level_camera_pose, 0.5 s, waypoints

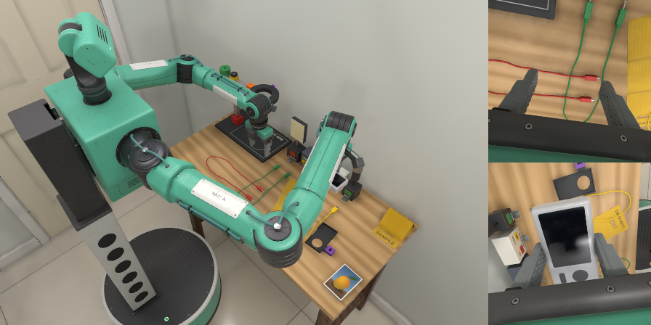R 230 852 727, 0 100 0, -75 0 -66, 57. L 19 998 1011, 1 100 -1, 66 -1 -75, 75. Base. Camera 1158, -3 73 68, 100 4 0
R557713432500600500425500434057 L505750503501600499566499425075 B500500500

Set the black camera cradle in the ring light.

R557713432500600500425500434047 L505751502502600499566498425075
